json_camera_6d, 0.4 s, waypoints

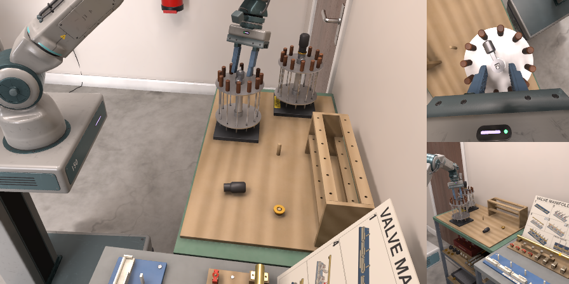R 84 -208 1047, -17 92 35, -87 -30 38, 38. Camera 691, 0 -79 -61
{"arm": {"position": [0.084, -0.208, 1.047], "rotation": [-0.455, 0.242, -0.857, -0.875, -0.302, 0.379], "gripper": 0.038}}

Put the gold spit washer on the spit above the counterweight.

{"arm": {"position": [0.095, -0.259, 1.025], "rotation": [-0.449, 0.233, -0.863, -0.877, -0.302, 0.374], "gripper": 0.038}}
